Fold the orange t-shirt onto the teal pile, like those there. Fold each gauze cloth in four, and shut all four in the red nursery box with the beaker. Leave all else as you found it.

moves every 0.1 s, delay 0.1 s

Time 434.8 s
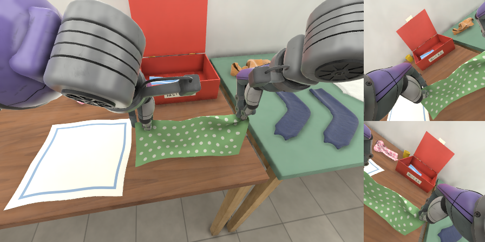C546 R533566321500600500482500598000t514538625i521545624m503549626r488547622e607510266 L481566311500600500518500402000t516456622i521441625m505443624r488445622e410516291 E506546

hold
hold
hold
R501501499 L499501499
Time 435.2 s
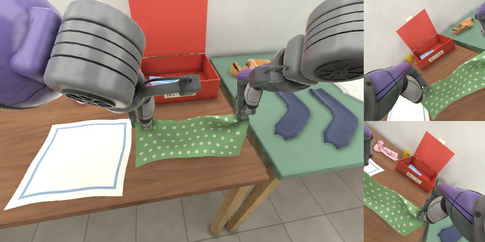C546 R533566321500600500482500598000t514538625i521545624m503549626r488547622e607510266 L481567311500600500518500402000t516456622i521441625m505443624r488445622e410516291 E506546

R501503497 L499502497499500500500
R501506496499500500500 L498505496
R500507497498500500500 L498507496498500500500
R500508498497500500500 L498509497497500500500
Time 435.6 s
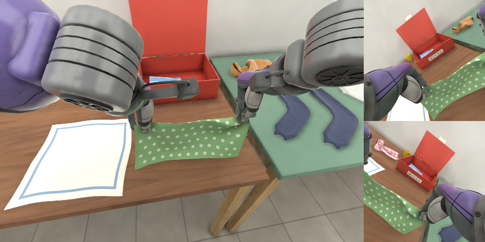C546 R534568320500600499482501598000t514538625i521545624m503549626r488547622e607511265 L480568310500600499518499402000t516456622i521441625m505443624r488445622e409516291 E506546

R500509499497500499500 L498509498497500500500
R500510500497500499500 L498510500497500499500
R500511502496500499500 L499511502496500499500
R499512505496500500500 L499512505496500499500
